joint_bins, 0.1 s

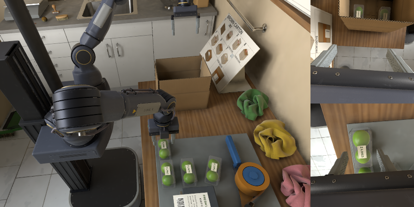R joints 38 32 45 116 -54 56 -48, 401 -234 946, 0 0 -100, 100 -1 0, 63. L joints 15 40 22 48 -11 95 -91, 579 265 1153, -2 -38 -93, -100 3 0, 110. Torso joints 563. Base. Camera 351 -725 1657, 4 71 -71, 99 -10 -5

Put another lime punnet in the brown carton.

127 134 124 129 121 124 133 145 128 128 128 128 128 128 128 255 128 128 128 128
